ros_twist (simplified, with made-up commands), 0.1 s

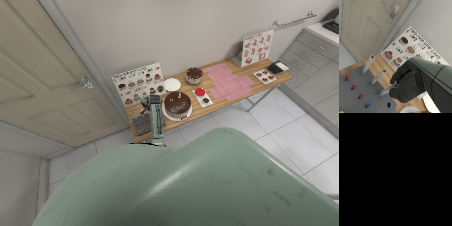R 577 -282 921, 0 -5 -100, 100 -9 0, 10, tips 20 40 149, 31 69 150, 8 69 150, -14 49 79. Base. Head -44 60. Camera 78 -46 1751, 36 -35 -87, -69 -72 0

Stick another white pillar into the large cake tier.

twist: {linear: {x: -0.004, y: 0.003, z: -0.002}, angular: {x: 0.00, y: 0.00, z: 0.00}}
gripper: {position: 0.000}
thumb: {thumb_x: 0.001, thumb_y: -0.010, thumb_z: 0.000}
index: {index_x: 0.000, index_y: -0.025, index_z: -0.009}
middle: {middle_x: 0.000, middle_y: -0.016, middle_z: -0.010}
ring: {ring_x: 0.000, ring_y: 0.000, ring_z: 0.000}
cmd_vel: {linear: {x: 0.000, y: 0.000}, angular: {z: 0.00}}
head: {pan: 0.00, tilt: 0.00}
